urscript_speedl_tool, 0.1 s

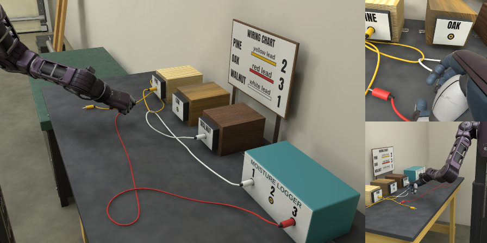R -197 538 1116, -3 84 55, 100 0 7, 13, tips 14 21 91, 14 58 91, 5 37 63, -8 34 56, -18 33 51. Base. Camera 586, 1 46 89, 100 -2 0

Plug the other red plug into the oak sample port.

speedl(in_tool([0.000, 0.000, 0.000, 0.00, 0.00, 0.00]), a=5)
rq_move(213)
set_thumb([0.000, 0.000, 0.000])
set_index([0.000, 0.000, 0.000])
set_middle([0.000, 0.000, 0.000])
set_ring([0.000, 0.000, 0.000])
set_little([0.000, 0.000, 0.000])
set_base([0.076, 0.014, 0.12])
